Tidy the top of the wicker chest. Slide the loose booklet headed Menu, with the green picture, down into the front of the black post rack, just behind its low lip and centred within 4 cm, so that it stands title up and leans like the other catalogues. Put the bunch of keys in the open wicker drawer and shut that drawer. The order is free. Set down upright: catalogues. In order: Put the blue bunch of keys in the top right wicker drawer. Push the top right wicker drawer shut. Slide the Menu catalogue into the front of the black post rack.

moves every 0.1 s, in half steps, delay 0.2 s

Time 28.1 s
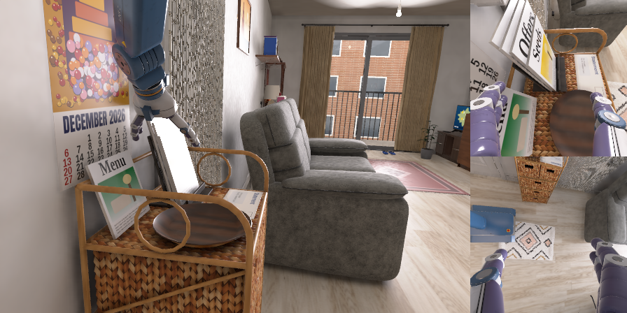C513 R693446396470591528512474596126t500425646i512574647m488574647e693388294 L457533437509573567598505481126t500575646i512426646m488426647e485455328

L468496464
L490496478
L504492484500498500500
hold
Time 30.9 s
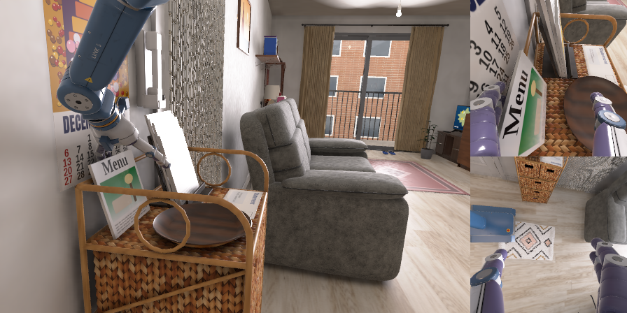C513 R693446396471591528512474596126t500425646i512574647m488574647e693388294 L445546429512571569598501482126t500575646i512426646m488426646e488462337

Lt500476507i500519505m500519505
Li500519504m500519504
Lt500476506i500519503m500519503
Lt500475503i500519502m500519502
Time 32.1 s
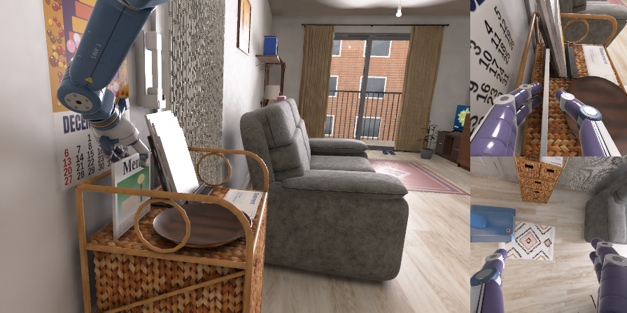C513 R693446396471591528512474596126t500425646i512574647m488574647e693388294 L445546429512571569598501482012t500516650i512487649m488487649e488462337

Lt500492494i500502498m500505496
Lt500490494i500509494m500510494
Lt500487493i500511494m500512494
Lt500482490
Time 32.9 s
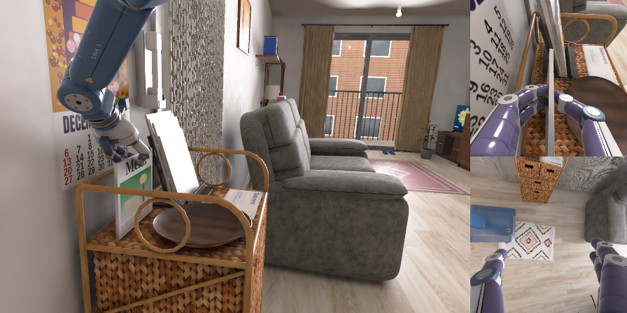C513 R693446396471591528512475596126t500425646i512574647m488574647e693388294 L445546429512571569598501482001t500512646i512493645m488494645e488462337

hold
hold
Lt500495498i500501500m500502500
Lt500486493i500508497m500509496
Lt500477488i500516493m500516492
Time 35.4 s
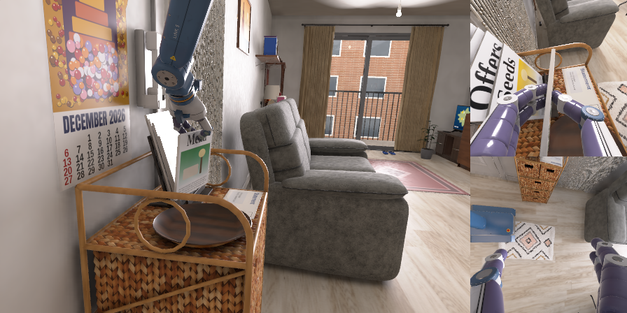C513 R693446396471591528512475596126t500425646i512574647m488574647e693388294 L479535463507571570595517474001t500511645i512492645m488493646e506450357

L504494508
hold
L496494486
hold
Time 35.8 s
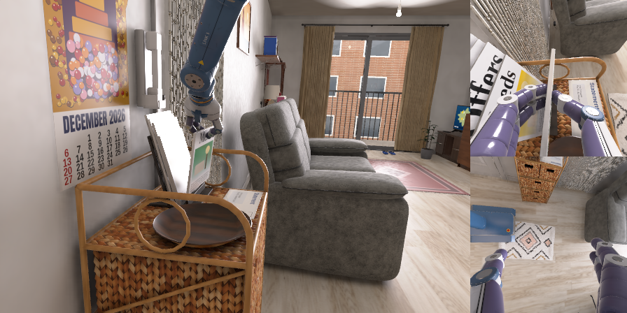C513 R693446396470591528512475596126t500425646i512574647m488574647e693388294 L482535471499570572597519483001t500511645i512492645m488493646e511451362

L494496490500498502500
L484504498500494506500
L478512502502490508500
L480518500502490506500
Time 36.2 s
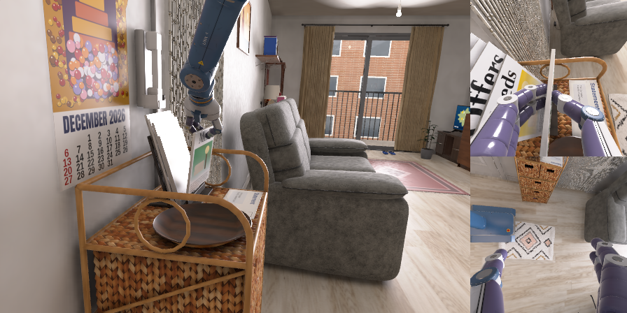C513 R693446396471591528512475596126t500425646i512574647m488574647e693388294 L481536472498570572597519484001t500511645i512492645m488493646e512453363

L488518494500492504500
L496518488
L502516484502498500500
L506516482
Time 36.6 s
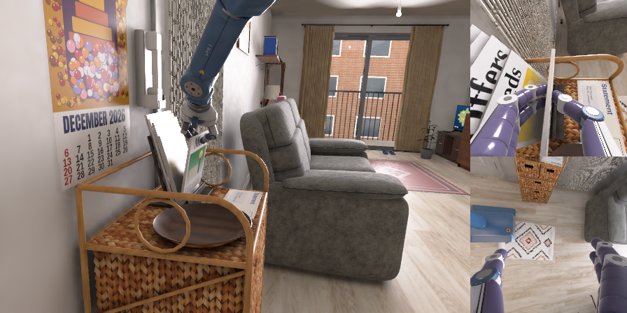C513 R693446396471591528512475596126t500425646i512574647m488574647e693388294 L477541474491570571597523490001t500511645i512492645m488493646e515459366

L506512480
L504504482500500500500
L502496482
hold
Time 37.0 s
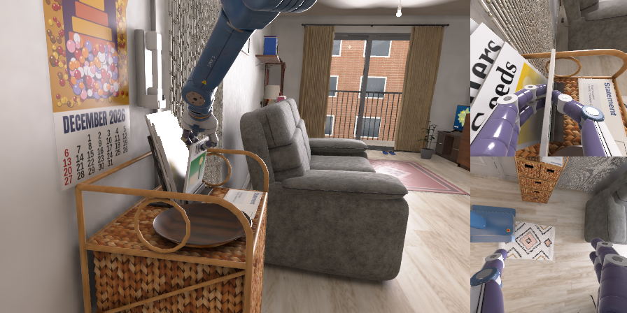C513 R693446396471591528512475596126t500425646i512574647m488574647e693388294 L478545474492570571597522490001t500511645i512492645m488493646e516463367

Lt500477487
hold
L502494482t500479489i500516492m500517492
Lt500490496i500508497m500508497
Lt500501500i500499500m500499500
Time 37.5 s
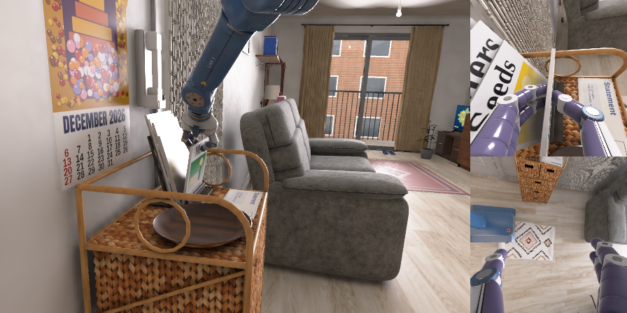C513 R693446396470591528512475596126t500425646i512574647m488574647e693388294 L478545474492570571597522490001t500511645i512492645m488493646e516463367

Lt500502500i500497500m500497500
Lt500504500i500496500m500496500
Lt500507499i500492500m500491500
Lt500507500i500492501
Lt500504500i500494501
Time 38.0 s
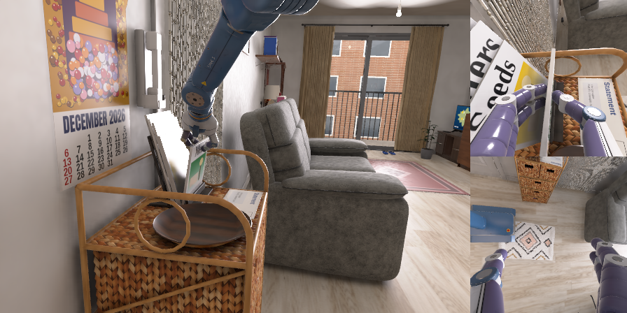C513 R693446396470591528512475596126t500425646i512574647m488574647e693388294 L478545474492570571597522490008t500514646i512489646m488489646e516463367

hold
L496492484502500506500
L486492484502500512500
L478492486504500518500
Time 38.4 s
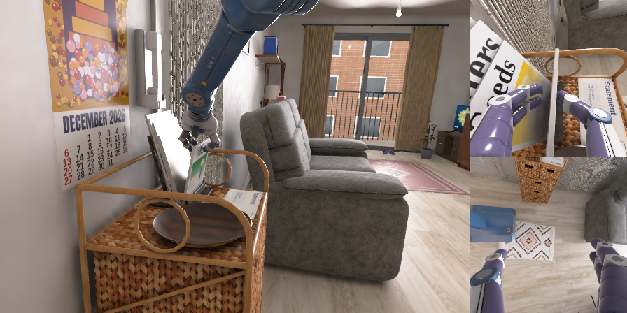C513 R693446396470591528512475596126t500425646i512574647m488574647e693388294 L478545474491570571597522490020t500520645i512482647m488482646e516463367

L474492486504500520500
L476490484504500520500t500499500
L478484480504500520500
L486472478504500518500
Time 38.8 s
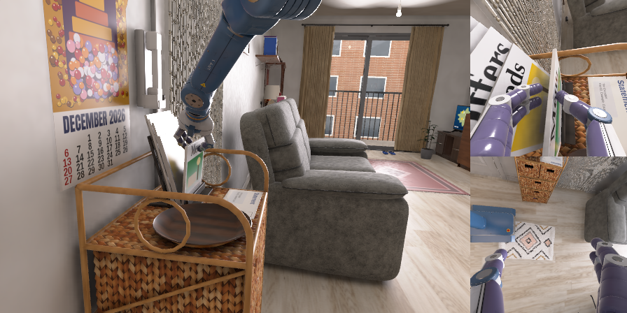C513 R693446396470591528512475596126t500425646i512574647m488574647e693388294 L472545475483567572593534490021t500520645i512482647m488482646e516465367

L496462476504498514500
L518454470502498502500
L544452466500500490500
L554456466500500484500
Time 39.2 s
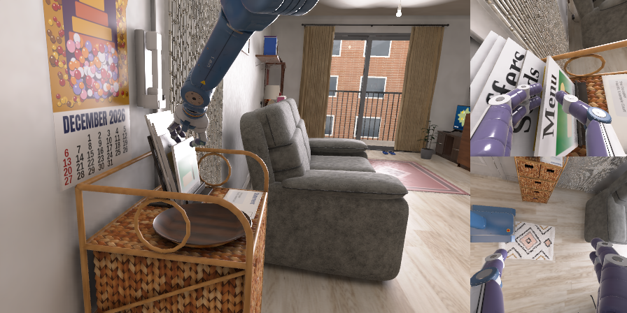C513 R693446396471591528512475596126t500425646i512574647m488574647e693388294 L469539476475564573589544491020t500519645i512482647m488482646e515458366

L544468470500500486500
L524484478500500490500
L504496484
hold
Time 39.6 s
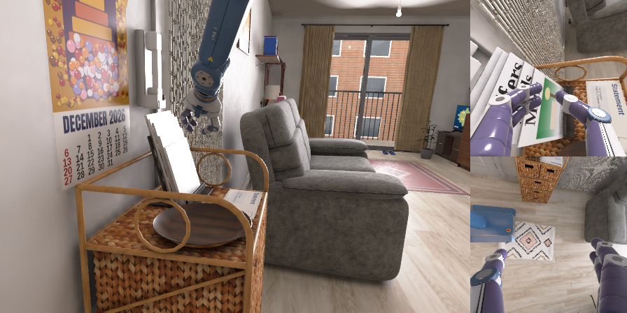C513 R693446395470591528512474596126t500425646i512574647m488574647e693388294 L479531472482566573593536491020t500519645i512482647m488482646e511446361

hold
hold
hold
L514498486500498494500t500509500i500491500m500492500
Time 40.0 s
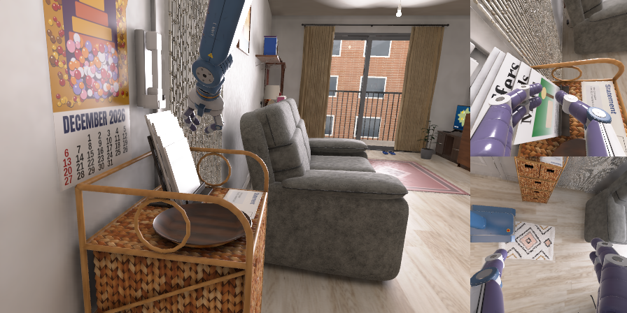C513 R693446396471591528512475596126t500425646i512574647m488574647e693388294 L480531472483566573593534491020t500519645i512482647m488482646e511446361

L534500484498496488500t500521500i500479500m500480500
L556502480496494482500t500531500i500469500m500471501
L574500478494494478500t500532500i500468500m500467500
L582498476494492476500
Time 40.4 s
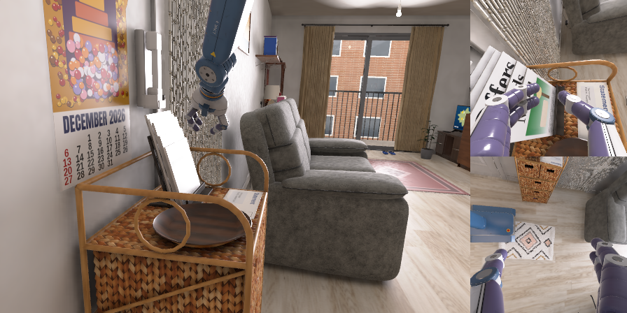C513 R693446396471591528512475596126t500425646i512574647m488574647e693388294 L485531471486568572596529492045t500532646i512470647m488470647e512443360

L576498474492492476500i500488499
L556496478494494482500
L540492480496496488500
L518490484
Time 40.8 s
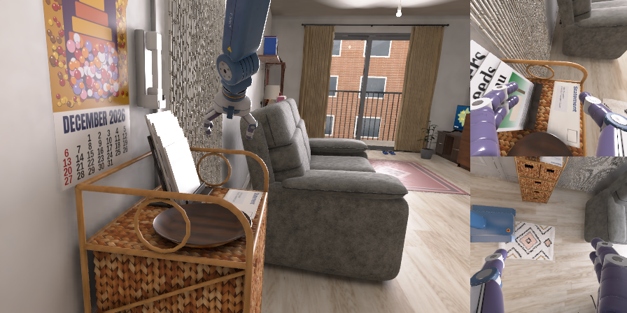C513 R693446396470591528512475596126t500425646i512574647m488574647e693388294 L503533468495572569599511495098t500558646i512443647m488443647e515438361

L502488488498498498500
hold
hold
hold
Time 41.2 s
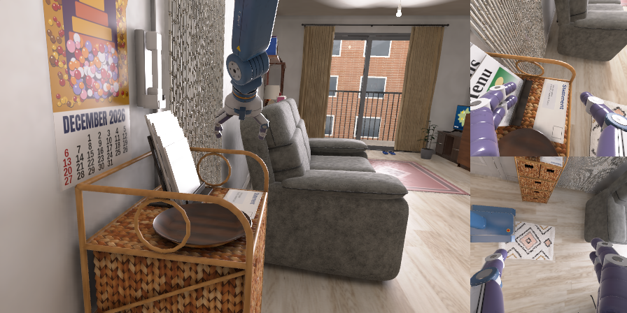C513 R693446396471591528512475596126t500425646i512574647m488574647e693388294 L507533467497573568600507496100t500559646i512442647m488442646e515437361

hold
hold
hold
hold
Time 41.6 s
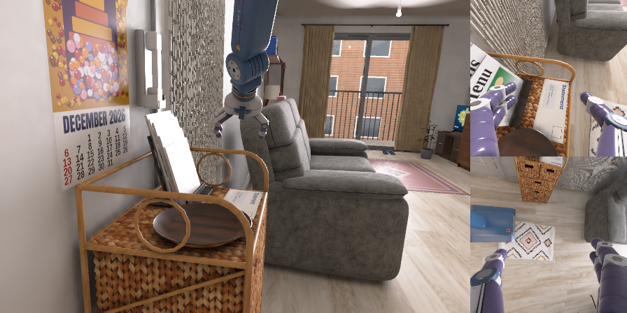C513 R693446396470591528512475596126t500425646i512574647m488574647e693388294 L507533467498573568600507496100t500559646i512442647m488442646e515437361

hold
hold
hold
hold
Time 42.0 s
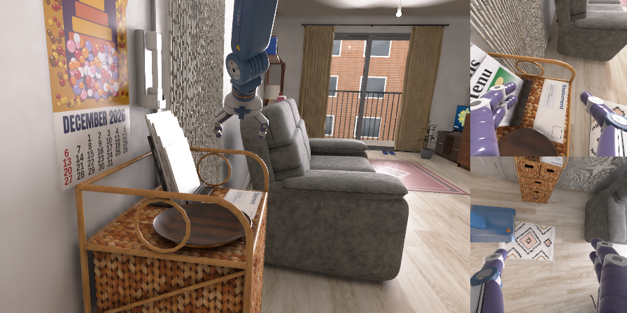C513 R693446396470591528512475596126t500425646i512574647m488574647e693388294 L507533467498573568600507496100t500559646i512442647m488442646e515437361

done
